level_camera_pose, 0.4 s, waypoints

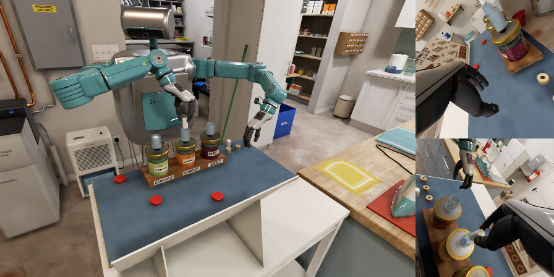R -73 332 750, 0 100 1, 90 0 -44, 7, tips 15 30 125, 16 61 126, 6 44 71. L 211 455 804, -1 100 0, 69 1 72, 46, tips 15 -16 125, 21 -77 125, 4 -77 125. Base. Camera 1480, 2 49 87, 100 -4 0
R482583437500600501590500456007t500500500i500500500m500500500 L553614451499600500569501572046t500500500i500500500m500500500 B500500500

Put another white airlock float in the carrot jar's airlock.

R482589437500600501590500455000t500503499i500497499
